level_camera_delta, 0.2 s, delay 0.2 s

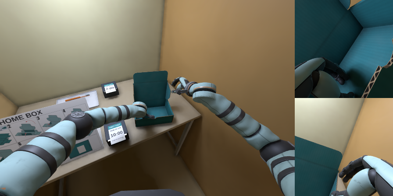R 140 375 477, -43 80 41, 16 -38 91, 29, tips 12 18 105, 18 61 105, 4 60 105. L -20 627 486, 0 100 2, -13 2 -99, 25, tips 11 -21 103, 18 -59 105, 3 -59 105. Base. Head -2 40. Camera 1441, 0 69 73, 100 0 0

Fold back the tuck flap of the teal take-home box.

R468436558517481457501t500500500i500500500m500500499 L498516499500500500501t503501501i500500501m500500501 B500500500
